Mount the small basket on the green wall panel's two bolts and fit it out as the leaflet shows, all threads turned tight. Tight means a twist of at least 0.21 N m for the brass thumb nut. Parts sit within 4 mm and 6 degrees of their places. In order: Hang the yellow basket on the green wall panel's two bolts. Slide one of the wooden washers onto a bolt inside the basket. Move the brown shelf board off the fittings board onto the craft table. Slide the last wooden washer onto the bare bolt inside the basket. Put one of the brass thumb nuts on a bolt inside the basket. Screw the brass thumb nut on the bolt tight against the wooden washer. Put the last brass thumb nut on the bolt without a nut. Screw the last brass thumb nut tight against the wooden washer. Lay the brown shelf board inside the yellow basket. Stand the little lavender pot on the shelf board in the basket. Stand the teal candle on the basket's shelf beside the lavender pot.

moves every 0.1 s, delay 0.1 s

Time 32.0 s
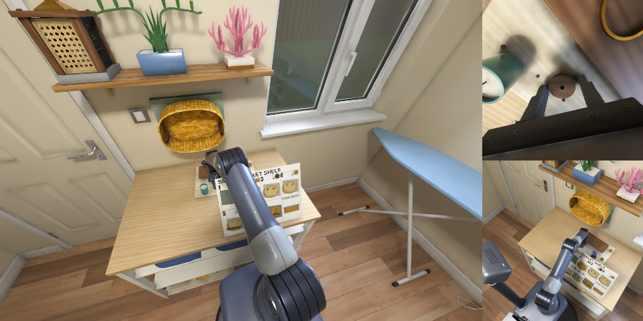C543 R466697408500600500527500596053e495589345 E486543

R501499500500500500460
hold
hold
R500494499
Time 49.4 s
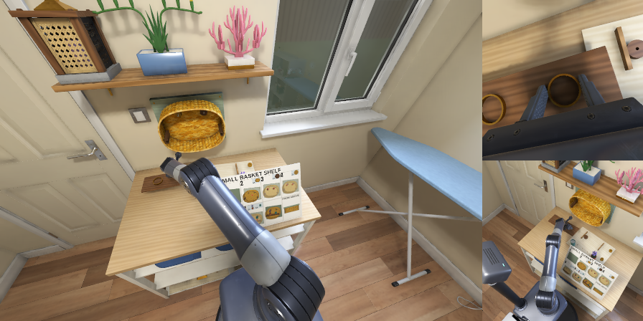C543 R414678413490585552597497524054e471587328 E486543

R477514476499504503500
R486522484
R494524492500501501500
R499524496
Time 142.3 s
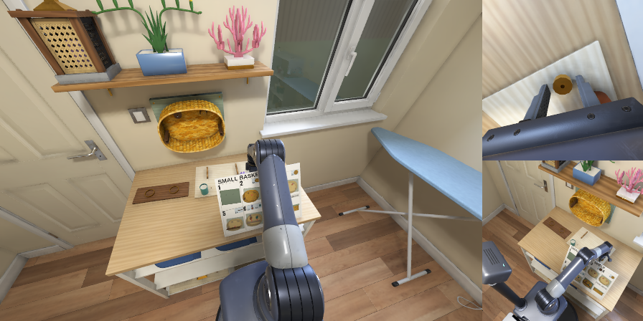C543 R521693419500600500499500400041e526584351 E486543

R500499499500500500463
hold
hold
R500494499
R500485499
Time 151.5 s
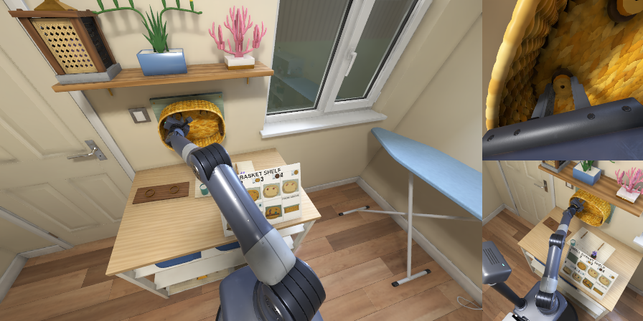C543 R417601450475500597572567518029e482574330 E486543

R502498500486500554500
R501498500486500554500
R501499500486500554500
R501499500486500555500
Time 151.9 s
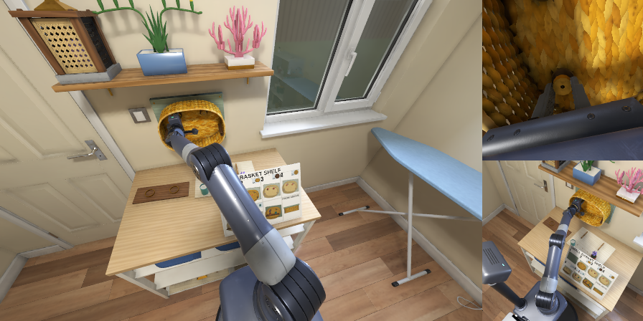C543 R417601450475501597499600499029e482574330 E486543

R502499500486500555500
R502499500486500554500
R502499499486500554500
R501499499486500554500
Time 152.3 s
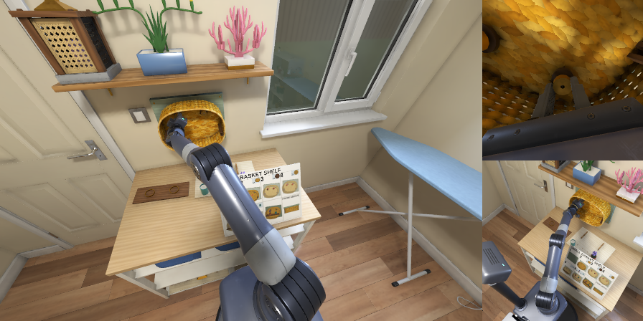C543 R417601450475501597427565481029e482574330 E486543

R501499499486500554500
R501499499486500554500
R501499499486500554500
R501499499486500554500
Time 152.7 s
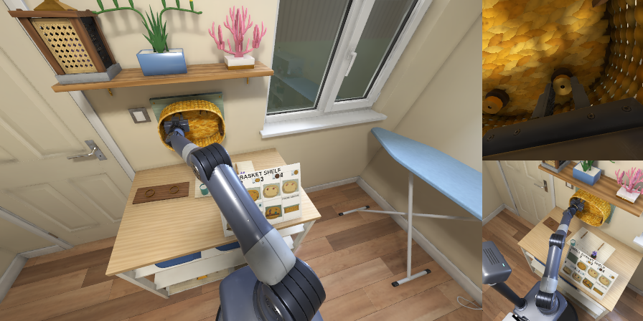C543 R417601450475500597404487475029e482574330 E486543

R501499499487500550500
R501499499492500532500
R501499499497500511500
hold
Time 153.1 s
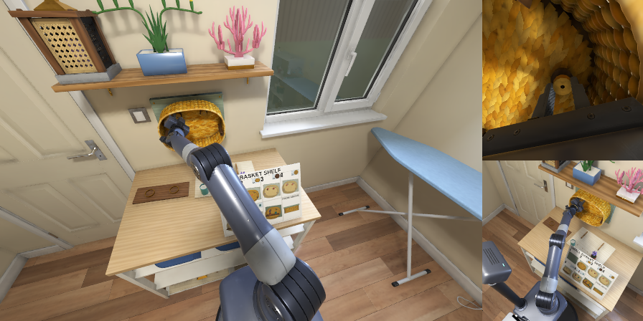C543 R417601450475500597434427483029e482574330 E486543

hold
R501499499500500500510
hold
hold
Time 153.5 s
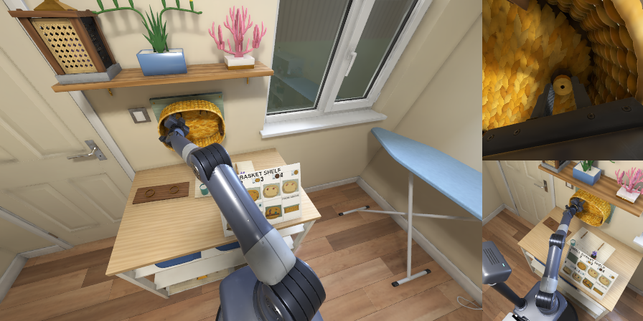C543 R417601450475500597435426483036e482574330 E486543

hold
R503498499501500497500
R503498498506500478500
R503498497512500457500
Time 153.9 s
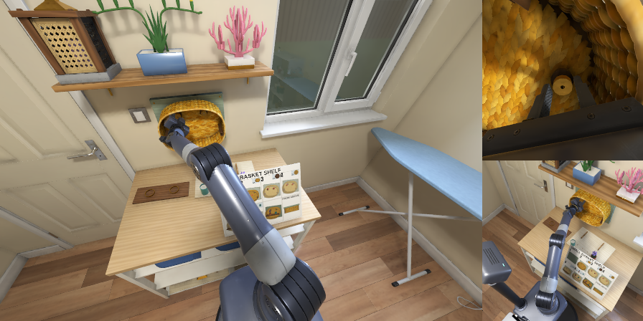C543 R417601450475500597431430482039e482574330 E486543

R502498497514500447500
R502499499514500446500
R501499499514500446500
R502499499514500447500
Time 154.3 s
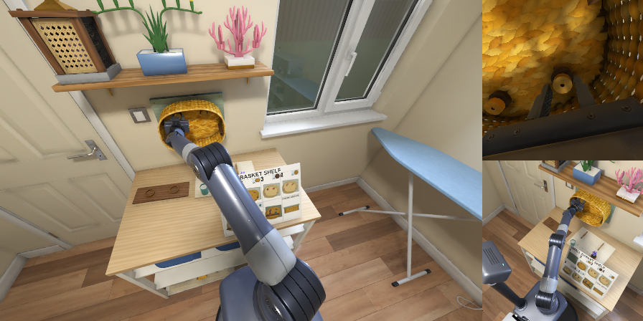C543 R417601450475500597403493475039e482573330 E486543

R501499499515500446500
R502499500515500446500
R501499499515500445500
R502499499514500446500
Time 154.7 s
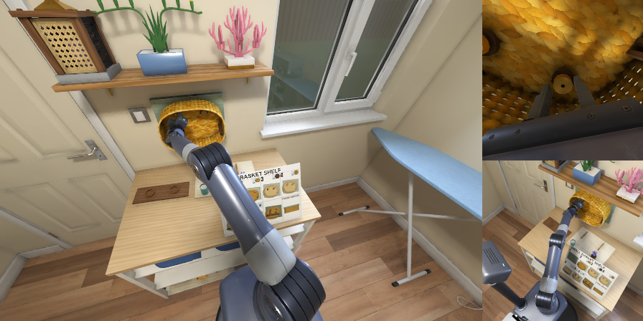C543 R417601450475500597438577484039e482573330 E486543

R501499499514500447500
R502499499514500446500
R501499499514500446500
R501498499514500447500
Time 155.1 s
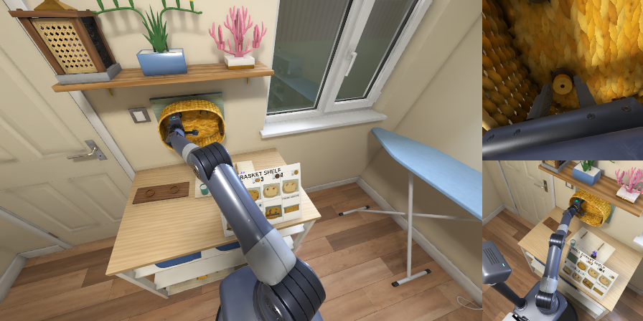C543 R417601449475500597505600501039e482573330 E486543

R501499499515500446500
R502499499515500447500
R502499499514500446500
R502498499514500446500
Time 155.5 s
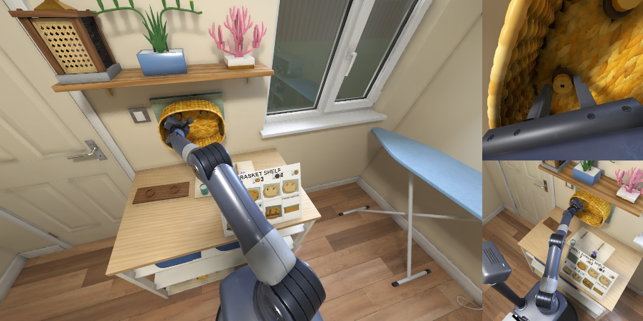C543 R417601449475500597581555521039e482573330 E486543

R501498499514500446500
R502499500515500445500
R501499499515500445500
R502499499514500447500
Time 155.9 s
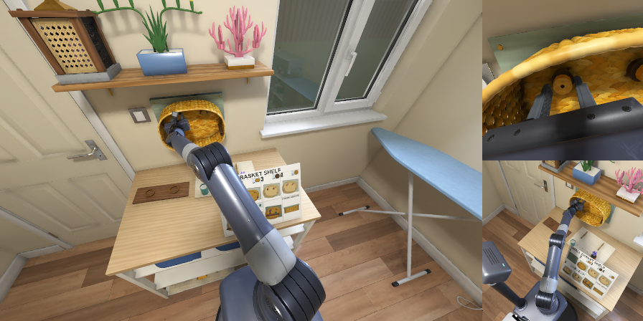C543 R417601450474500597593473525039e482573330 E486543

R501499499514500447500
R502499499515500445500
R502499499515500447500
R502498499514500451500
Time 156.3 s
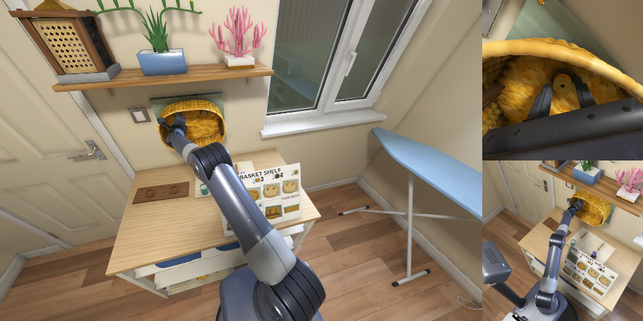C543 R417601449474500597543410512039e482573330 E486543

R501498499508500469500
R501498499503500488500
hold
hold
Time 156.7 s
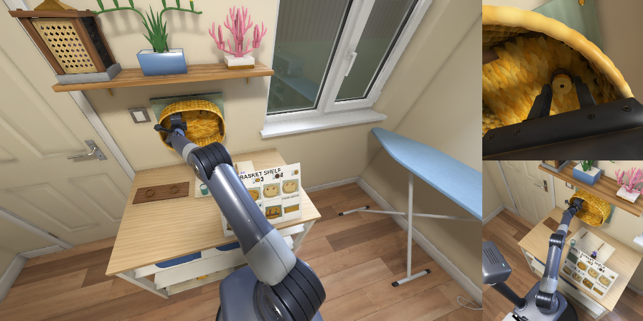C543 R417601449474500597506400502039e482573330 E486543

R502499500500500501461
hold
hold
hold
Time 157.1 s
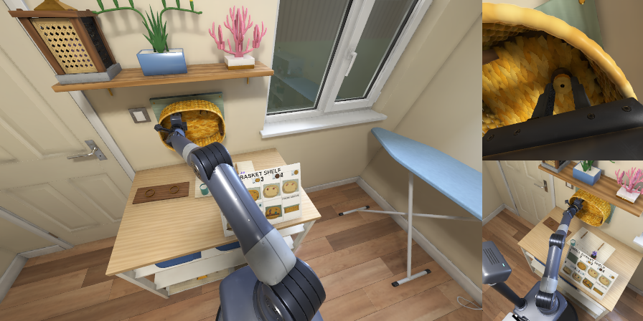C543 R417601450474500597507400502029e482573330 E486543

R501498499499501504500
R501498499494501522500
R501498499489500543500
R501498499487500552500
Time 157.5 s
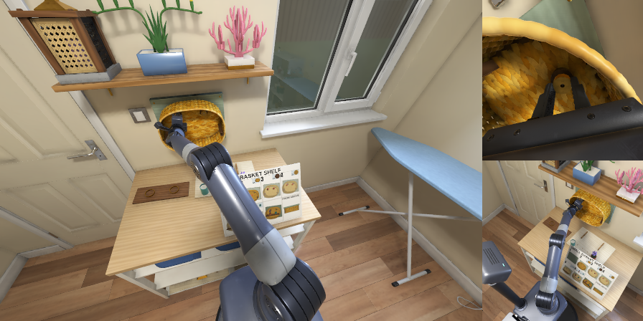C543 R417601450475500597530405508029e482573330 E486543

R502498499486500553500
R502498499486500554500
R502498499486500554500
R502498499486500554500
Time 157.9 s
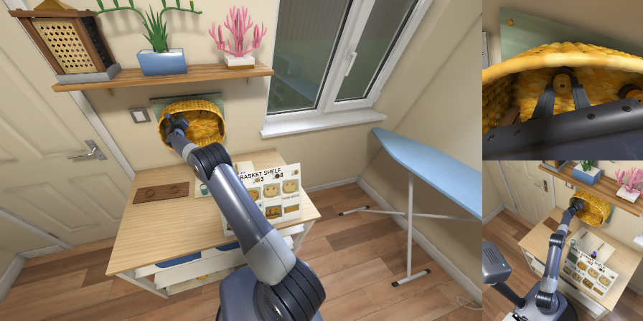C543 R417601450475500597588458523029e482573330 E486543

R502498499486500554500
R502498499485500555500
R502498499485500555500
R502498499486500555500
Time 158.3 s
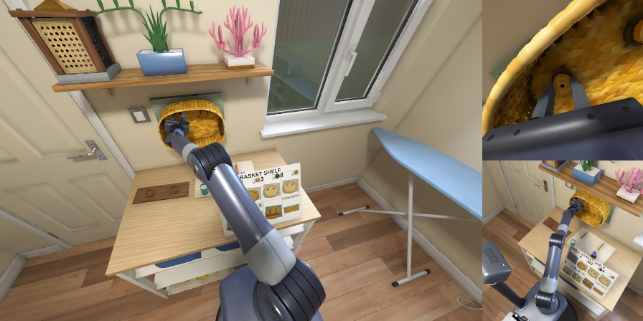C543 R417601450475500597592530524029e482573330 E486543

R502498499486500554500
R502498499486500554500
R502498499486500554500
R502498499486500554500
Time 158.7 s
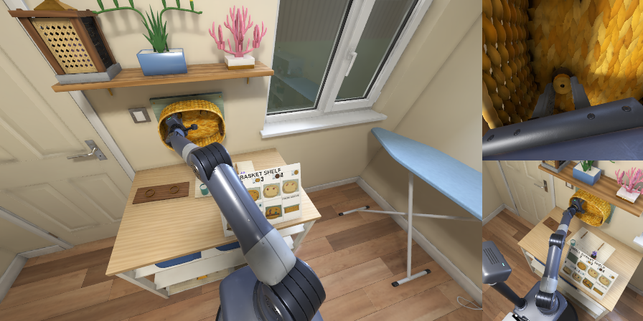C543 R417601450475500597530595507029e482573330 E486543

R502498499486500554500
R502498499486500554500
R502499499485500555500
R502499499485500554500
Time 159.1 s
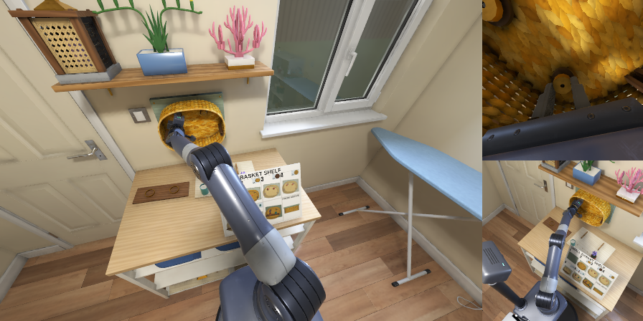C543 R417601450475500597452587487029e482573330 E486543

R502499499485500554500
R502499499485500555500
R502499499486500554500
R502499499486500554500
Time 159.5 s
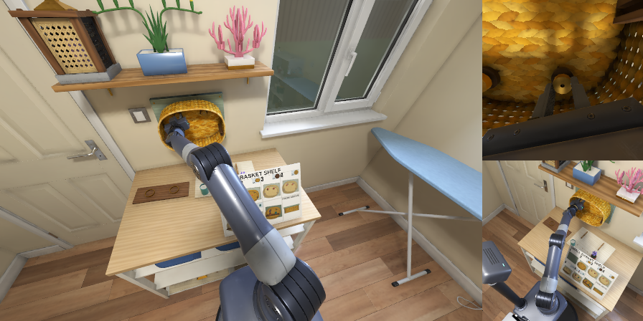C543 R417601450475500597405520476029e482573330 E486543

R502499499486499554500
R502499499486499554500
R502499499486500550500
R502499499491500532500
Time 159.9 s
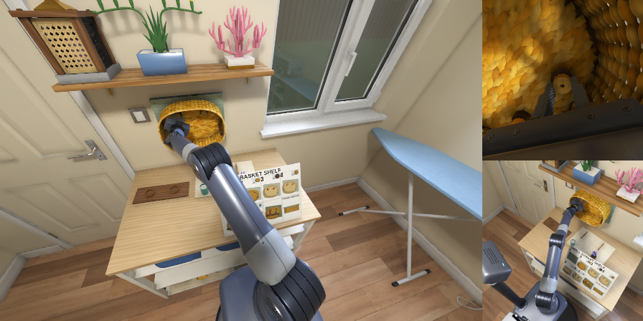C543 R417601450475500597416450478029e482573330 E486543

hold
hold
hold
R502499499500500500510
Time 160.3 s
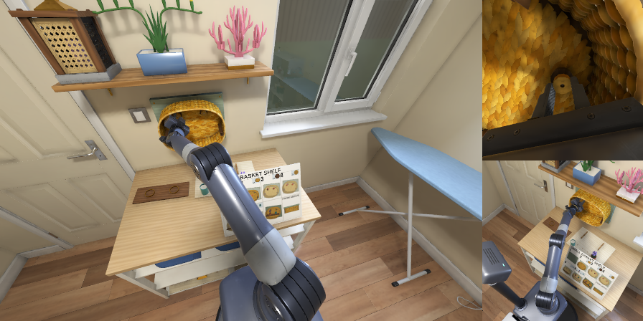C543 R417601450475500597434427483029e482573330 E486543

hold
hold
hold
R501499499503500488500
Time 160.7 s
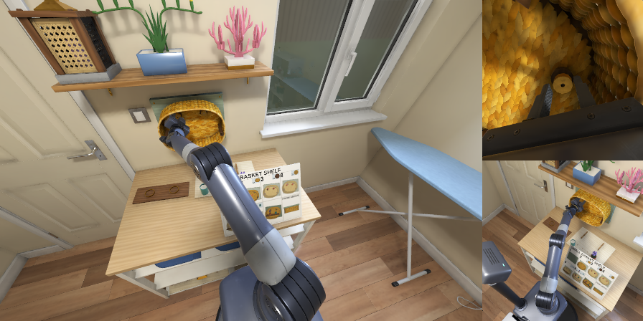C543 R417601450475500597434427483039e482573330 E486543

R501499499509500466500
R501499499513500451500
R501499499514500447500
R501499499515499446500
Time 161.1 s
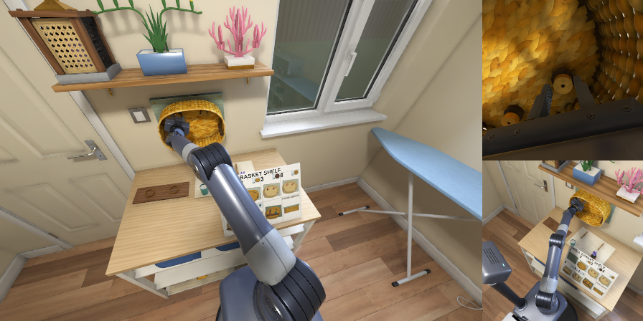C543 R417601450475501597407473476039e482573330 E486543

R502499499515499445500
R502498499515500446500
R502498499515500446500
R501499499515500445500
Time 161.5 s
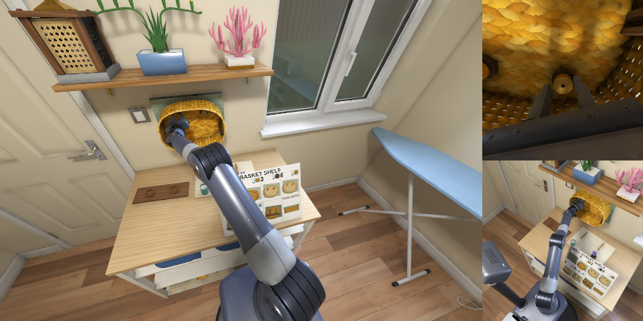C543 R417601450474500597419554478039e482573330 E486543

R502499499515501446500
R501499499514500447500
R501499499514500445500
R502498499515500445500
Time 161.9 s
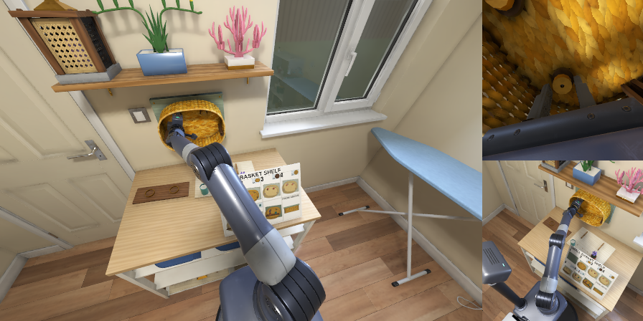C543 R417601450475500597475597493039e482573330 E486543

R502499499515500447500
R502499499514500447500
R501499499514500446500
R501498499515500446500
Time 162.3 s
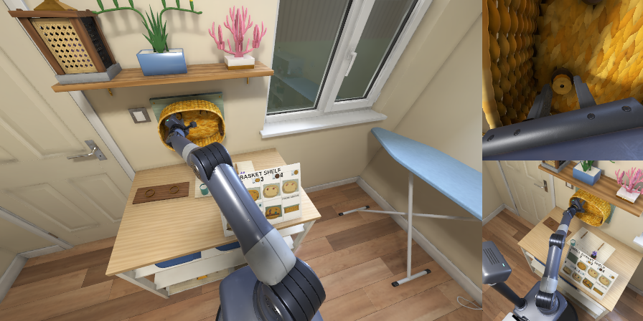C543 R417601450475500597562577516039e482573330 E486543

R501499499515500446500
R502499499514500446500
R502499499514500446500
R502498500515500446500
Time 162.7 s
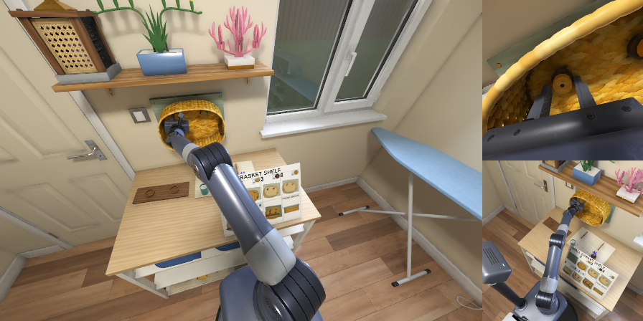C543 R417601450474501597597502526039e482573330 E486543

R501499500515500446500
R501499499515501447500
R501499498515501445500
R502498499514500445500
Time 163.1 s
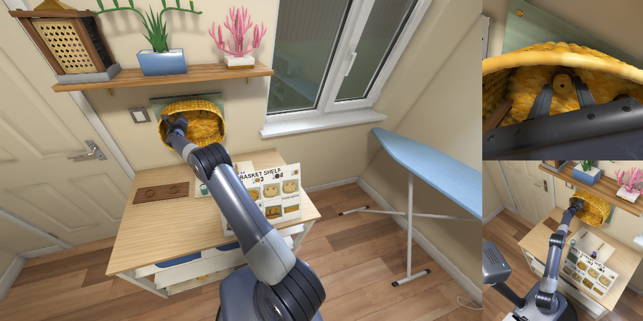C543 R417601450475500597566427517039e482573330 E486543

R502498499514500445500
R502499499512500458500
R501499499506500480500
R501499500501500495500
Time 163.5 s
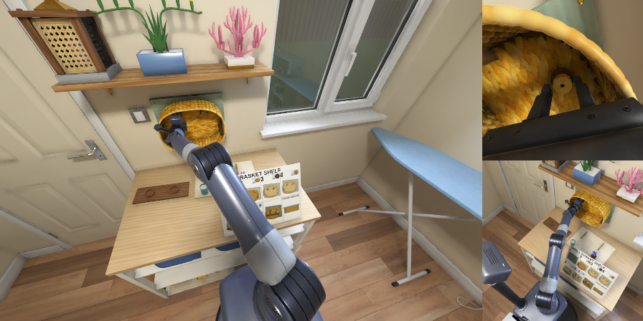C543 R417601450475500597505400501039e482573330 E486543

hold
R502499499
R502498499500500500461
hold
hold
